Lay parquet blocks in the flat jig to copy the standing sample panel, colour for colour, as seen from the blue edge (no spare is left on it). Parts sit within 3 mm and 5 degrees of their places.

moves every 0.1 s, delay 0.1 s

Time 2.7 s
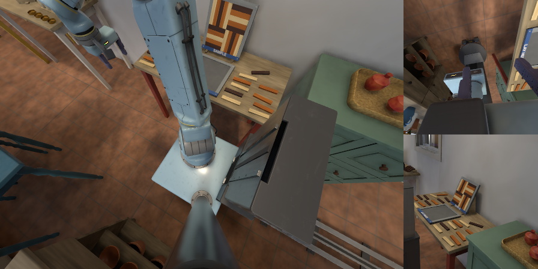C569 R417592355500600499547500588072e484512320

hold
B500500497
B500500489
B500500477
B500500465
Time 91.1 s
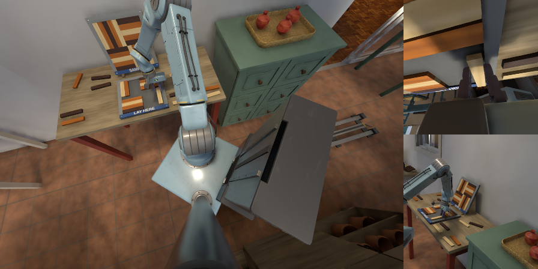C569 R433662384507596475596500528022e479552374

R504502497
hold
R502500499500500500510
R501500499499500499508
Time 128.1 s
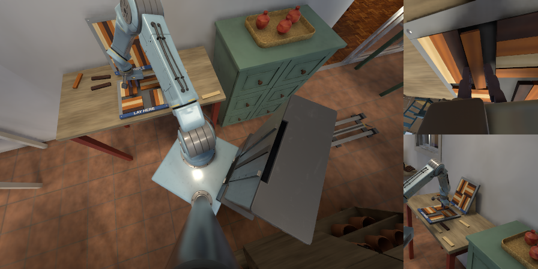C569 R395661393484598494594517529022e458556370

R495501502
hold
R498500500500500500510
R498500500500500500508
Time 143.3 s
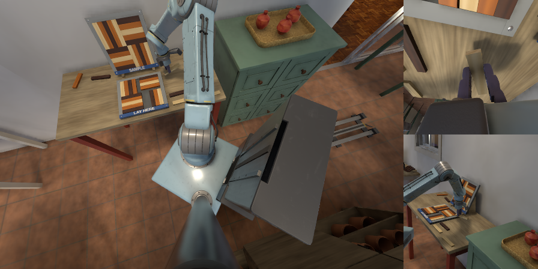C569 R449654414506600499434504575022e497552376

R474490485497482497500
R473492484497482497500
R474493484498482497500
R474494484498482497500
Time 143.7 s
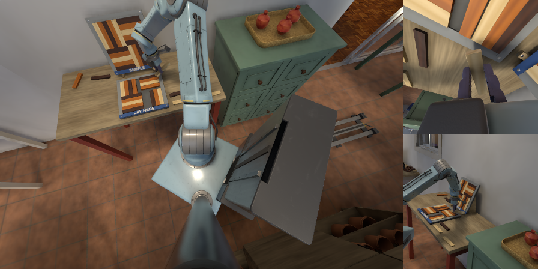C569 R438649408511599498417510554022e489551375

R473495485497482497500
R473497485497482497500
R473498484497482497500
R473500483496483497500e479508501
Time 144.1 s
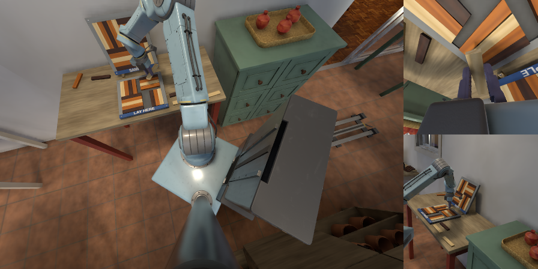C569 R427647401516599498406516529022e480551374

R473502484496483497500
R475504485496482497500
R477506486496482498500
R481509489495482498500
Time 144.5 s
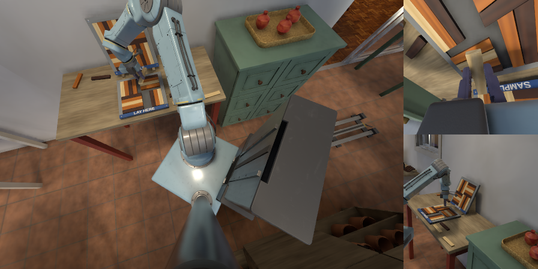C569 R416648394521598497402521502022e470555373

R484510491495483497500
R489512493496485497500
R494513496497487498500
R499508499498493499500
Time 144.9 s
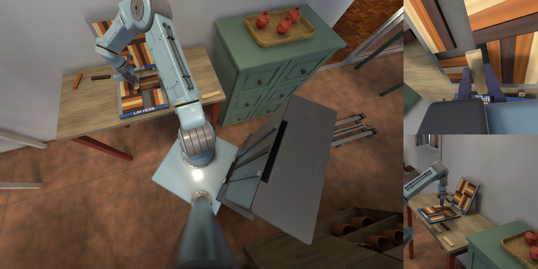C569 R409652390525597496406524476022e462560374

R500503500
hold
hold
R499507501
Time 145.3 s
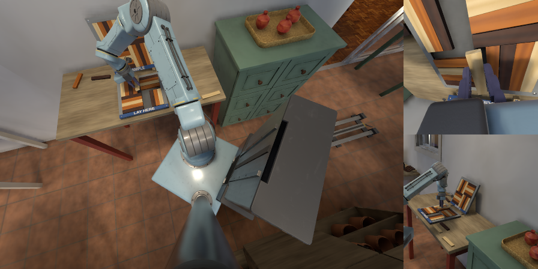C569 R408654390526596496408524470022e461561374

R498512501500500501500
R496511501500500502500
R496505500499500504500
R497503500497501509500e518506510
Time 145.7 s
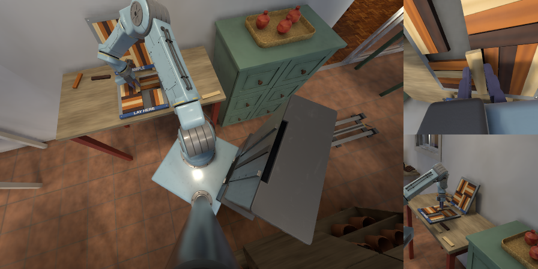C569 R407658390525597496407523470022e460564375

R499505501496502514500
R500506501495501515500
R500506501496501512500
R499505502
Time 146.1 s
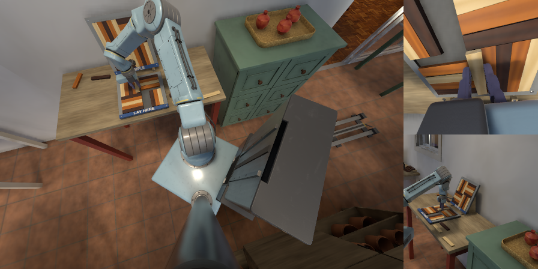C569 R407660390509599490404506471022e470566380

R499503502500500502500
R499504501504500501500
R499505500506500502500
R499503500504500502500
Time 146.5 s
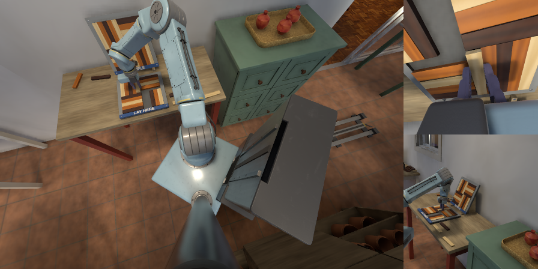C569 R407661391503600491404500472022e473567381

R499501500501500501510
R499500501500500500508
hold
R499500500
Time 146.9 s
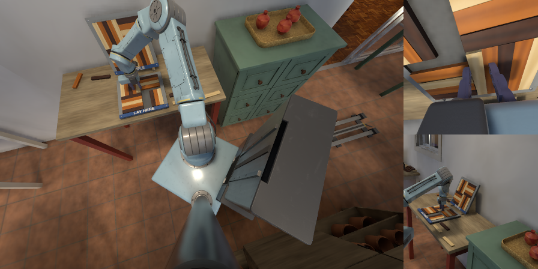C569 R407662391501600494404500472030e473566381

hold
R501498500
R503497501
hold
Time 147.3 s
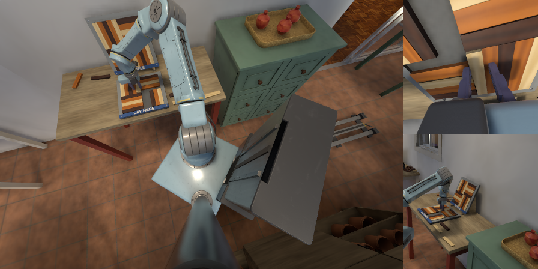C569 R407662391501600494404500472030e473566381

hold
hold
R501495500
R498489500501500501500
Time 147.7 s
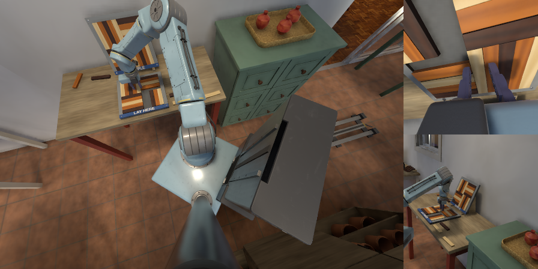C569 R407661391501600494404499472030e474565381

R485485501504502505500
R469485503506505510500
R455487504507506512500
R448489504508505513500e479503495
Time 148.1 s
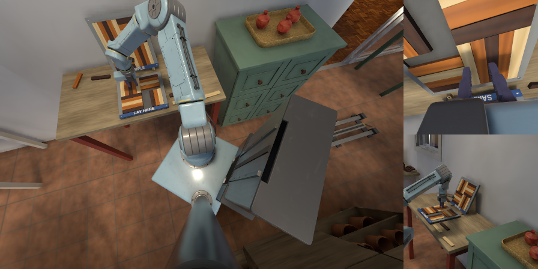C569 R401656392494600499403494475030e473562379

R445491503508505513500e476506495
R444493504507506514500
R443495504507505514500
R442497504507505514500
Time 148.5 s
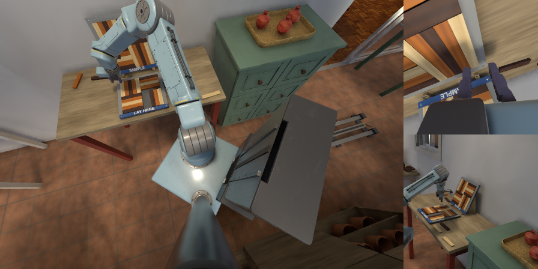C569 R378652393475596511404477482030e462565376

R443497503507505514500
R443498503507505514500e467517490
R444499504507505514500
R443500504506505515500
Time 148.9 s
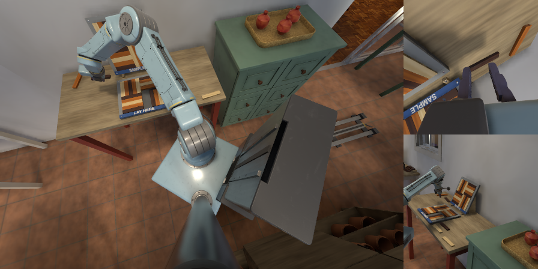C569 R353650395458588523409460486030e448571372

R441501503506504515500
R443503503506504515500
R443505503506504515500e465535480
R445506503506504515500e465541478
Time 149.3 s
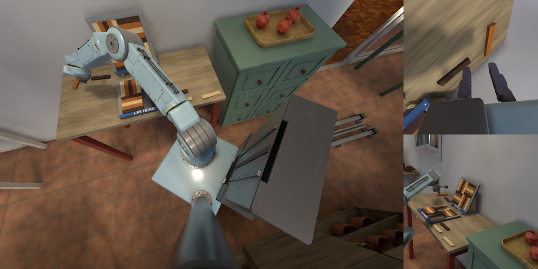C569 R329651396442575533419443488030e432581365

R450508504505504515500e467545477
R455509503505503514500
R467514503505503513500
R478518501504502512500
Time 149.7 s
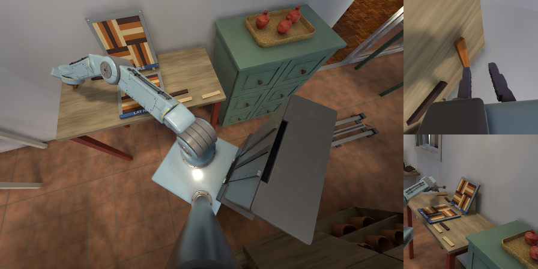C569 R307654398430559541432427488030e418600355

R488514501503501508500
hold
hold
hold
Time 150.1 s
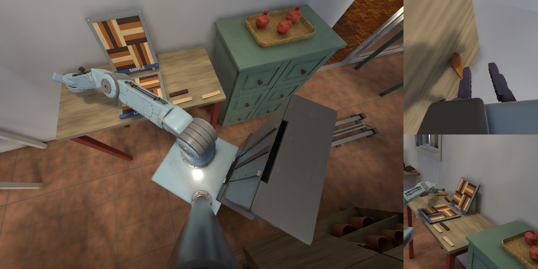C569 R301659398425549545441421487030e413610350

R500507500
R500512500
R499512500
R500508500
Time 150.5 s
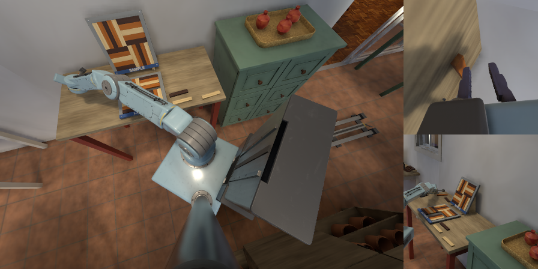C569 R301661398425549545441421487030e413612349

R503504495498500497500
R507502490496500494500
R510502486495500492500
R511502485495500491500
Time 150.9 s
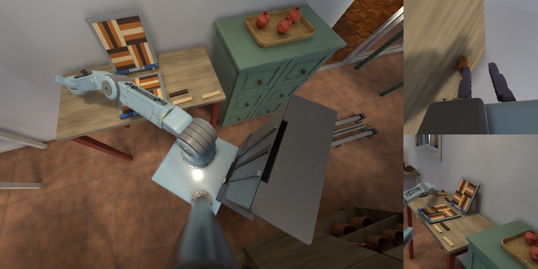C569 R302663396427553543438423489030e413611350

R512503484494500490500
R512503483493500489500
R513503481493500488500
R514503479492500487500
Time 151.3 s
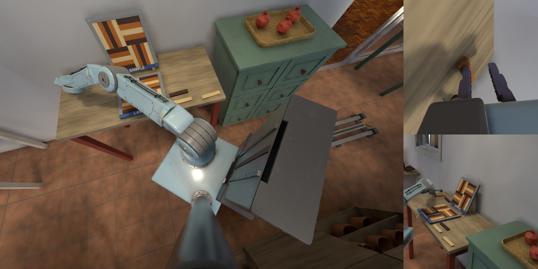C569 R307663389436566538427432495030e415603352

R515504478492500487500
R515504479492500487500
R516504478492500487500
R515504478492500487500e500496499
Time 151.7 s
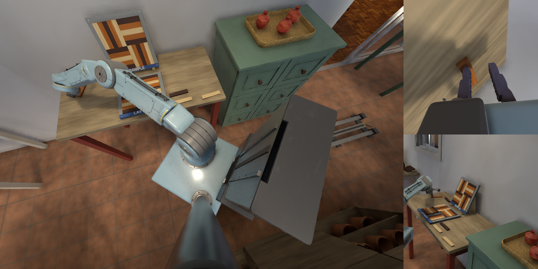C569 R313664380449581530416446502030e415597352

R514504479492500488500
R514504481492500488500
R512504483494500489500
R511504485494501490500
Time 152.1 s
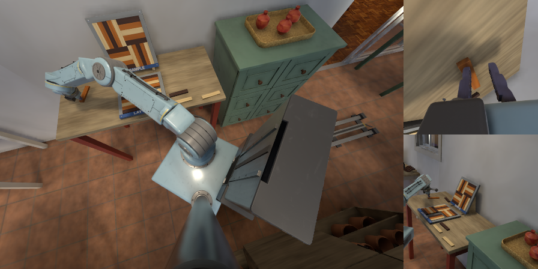C569 R320664371465591520407463506030e415594351

R510504486495501491500
R509504488496500493500
R505501492497500495500
R501498498
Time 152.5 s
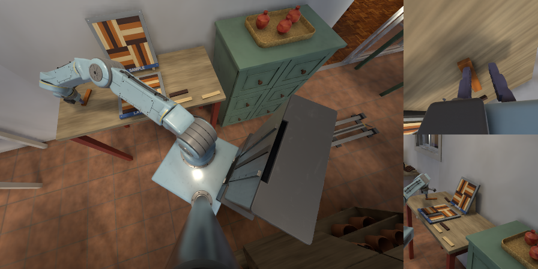C569 R325665365477596513403476509030e414593349

R499492500
R500487501
R500490501
hold
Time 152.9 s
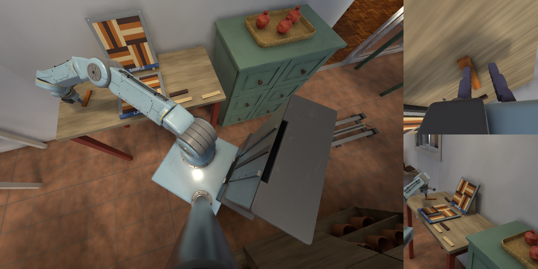C569 R325662365479597512403478509030e414592349

hold
R503494505503499496500
R507489510506497491500
R510491513507497488500
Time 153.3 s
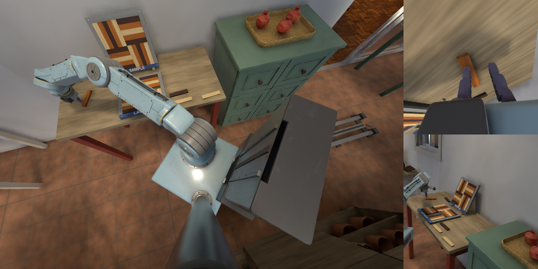C569 R326660365481597514402480508030e414591348

R510499513507497488500
R507507509506497490500
R504511504505498491500
R501508501
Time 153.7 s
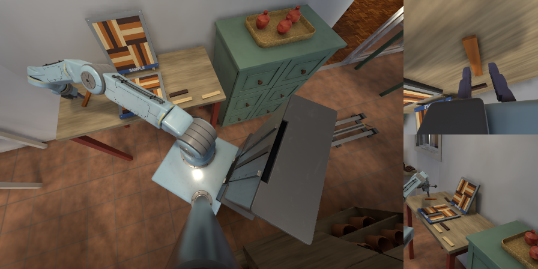C569 R329659371496597523400495502030e409594342

R500503500501499498500
hold
hold
R500509500
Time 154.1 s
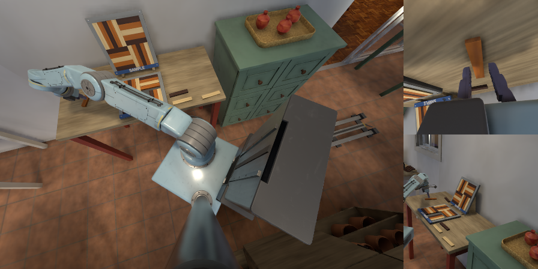C569 R330661371500597525400500501030e407597339

R501515500
R501513500
R500505500
R500502500
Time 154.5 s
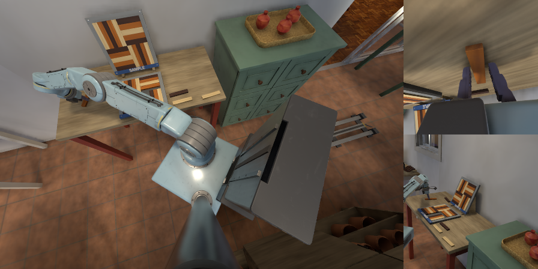C569 R330666371500597525400500501030e407599339

hold
R500500500500500500470
hold
hold
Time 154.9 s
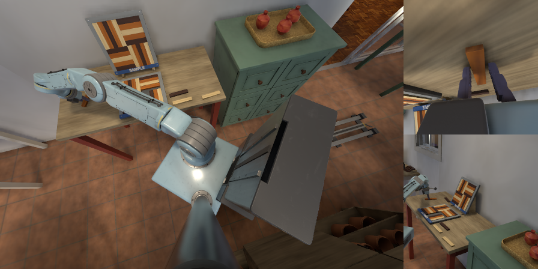C569 R330666371500597525400500501030e407600339

hold
hold
hold
R500498500
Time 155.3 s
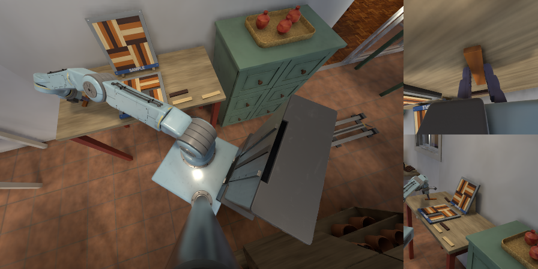C569 R330666371500597525400500501022e407600339

R500490500
R500483500
R500486500
hold
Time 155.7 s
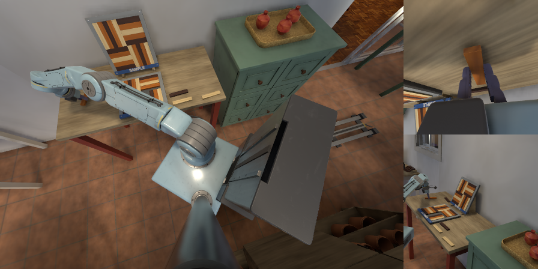C569 R330662371500597525400500501022e407597339

hold
hold
R511493500500498499500
R523486500501497498500e521463524
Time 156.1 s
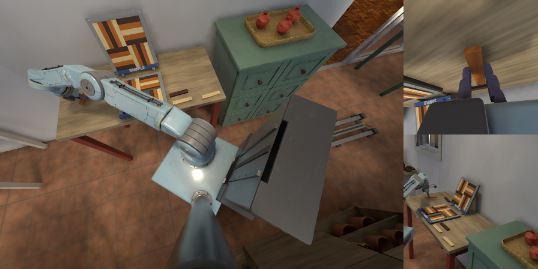C569 R330661371501597525400501500022e408597339

R532482500501497498500
R537486498500497498500
R543488498500496497500
R548488499500496497500
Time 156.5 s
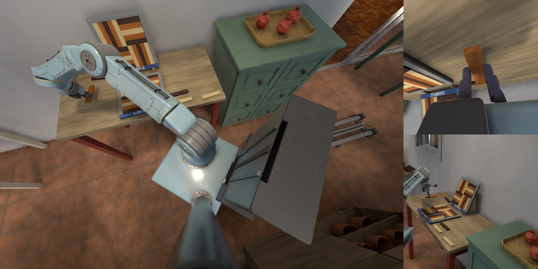C569 R345655370502596527400504495022e418579349

R552490498500496497500e538462518
R556491498500496497500e540465517
R557493499500496497500
R556495498500496496500
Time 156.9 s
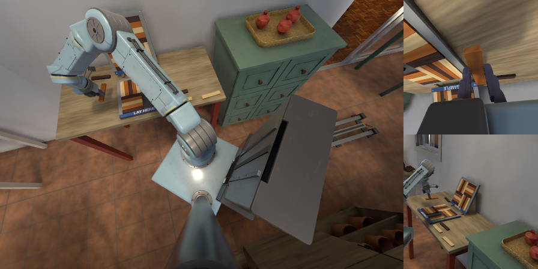C569 R368650370504596528401507489022e434562357

R556497498500496496500
R557499499500496497500e536475506
R555500499500496497500e534479506
R557502499500496496500e533480503
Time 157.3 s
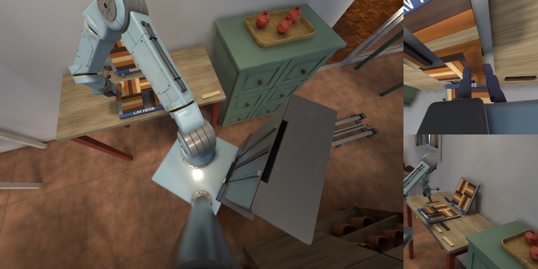C569 R392649369507596529402512482022e450550360

R555504498500496496500e530483501
R553508499500496497500
R547510499500496497500
R535514498500496497500
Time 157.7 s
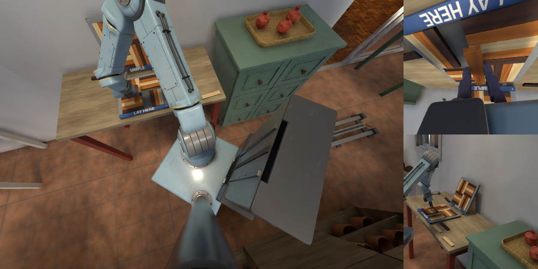C569 R415652369509595529404517476022e463542361

R523517498500497497500
R514518499
R507516499
R503513499
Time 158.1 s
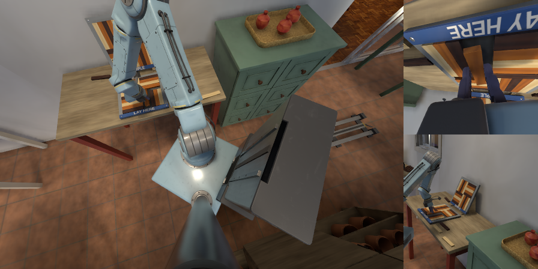C569 R425658368511595530406520473022e465543362

R502510499
R504505499e502504504
R506501498e504501503
hold
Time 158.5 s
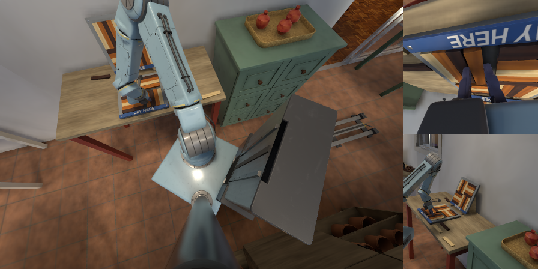C569 R426662368511595530406520473022e464546364

R502500499500500500510
R501500499500500500508
hold
hold
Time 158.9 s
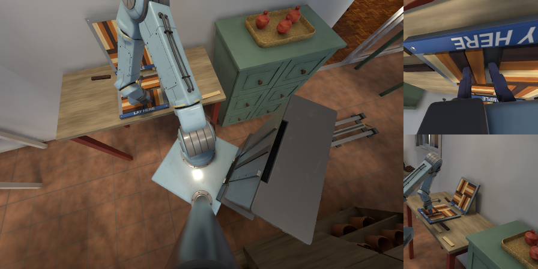C569 R427662367511595531406519473030e465546365

hold
R501499500
R502498501
hold
hold
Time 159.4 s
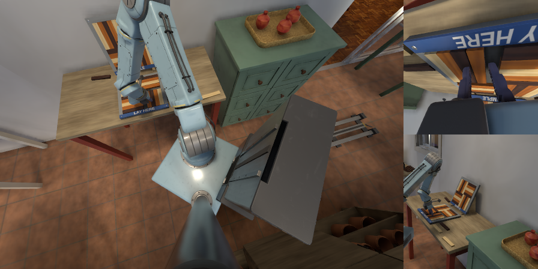C569 R427661368511595530406520473030e465545364

R500498500
R500492500
R500485500500501500500
R503485501499508503500
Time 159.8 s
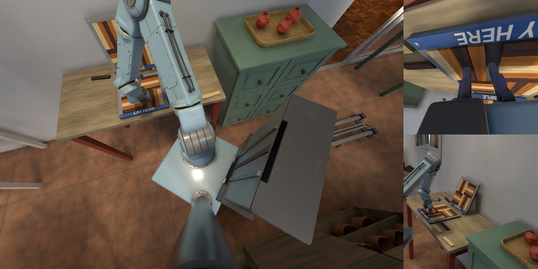C569 R427659368511595530406520473030e466544363

R506487502498514506500
R510490503498518507500
R511491504498518506500
R514492505498519506500e523495501
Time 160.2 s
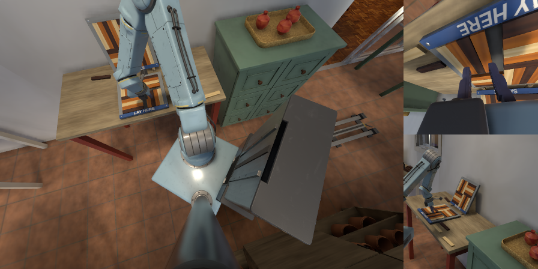C569 R430654368509596526401511494030e472539362

R517493506498519506500
R520494507497518506500
R520496508497518505500
R521499509498519505500
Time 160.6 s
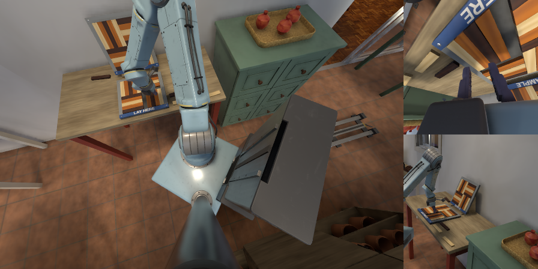C569 R438651371507598520402503521030e483536361

R521500508498519505500
R522501508497519504500
R521502508497518504500
R520504508497518504500e522503505
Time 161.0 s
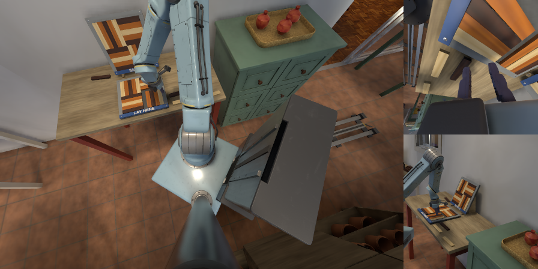C569 R447651375506599515412498547030e492535361

R521506508497519504500e522505506
R519508507497519503500e517506505
R516509506497519503500e514507505
R514510505497519503500e513508507
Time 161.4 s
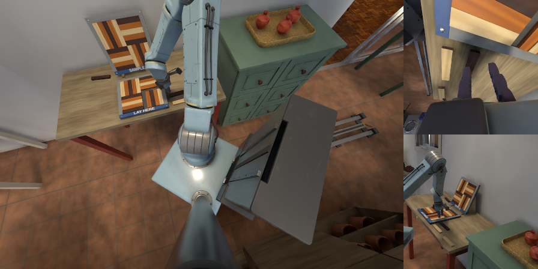C569 R455653378504600509429496570030e500537364

R512511504497519503500
R509512503497518502500
R506512502496518502500
R503512501497517502500
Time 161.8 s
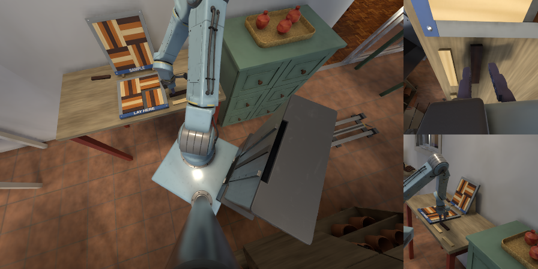C569 R460658380502600503452498588030e505541367

R501511500498514501500
R499506499498508500500
hold
R500500500
